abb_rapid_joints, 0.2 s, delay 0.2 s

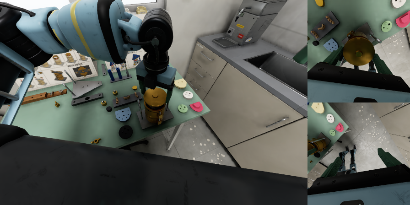R joints 11 136 35 105 137 -91 35, 395 -309 1235, 0 0 -100, 0 -100 0, 110. L joints 125 21 -91 107 -78 90 69, 420 39 1042, 0 0 -100, -30 -96 0, 91. Torso joints 438. Base. Head 8 54. Camera 169 10 1340, 58 8 -81, 14 -99 0
T_ROB_R: MoveAbsJ [10.5,136.1,35.1,105.1,137.3,-91.1,35.5], vmax, fine, tool0;
T_ROB_R: g_MoveTo 110.0;
T_ROB_L: MoveAbsJ [125.4,21.1,-90.5,107.1,-78.1,90.4,68.8], vmax, fine, tool0;
T_ROB_L: g_MoveTo 90.6;
Set_torso [438.4];
Set_base [0.0,0.0,0.0];
Set_head [8.1,53.9];

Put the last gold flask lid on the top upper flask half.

T_ROB_R: MoveAbsJ [10.3,136.1,35.0,105.2,137.2,-90.9,35.5], vmax, fine, tool0;
T_ROB_L: MoveAbsJ [123.9,21.3,-91.5,107.6,-79.6,89.2,68.9], vmax, fine, tool0;
T_ROB_L: g_MoveTo 81.6;
Set_base [0.1,-0.1,0.0];
Set_head [7.9,53.9];
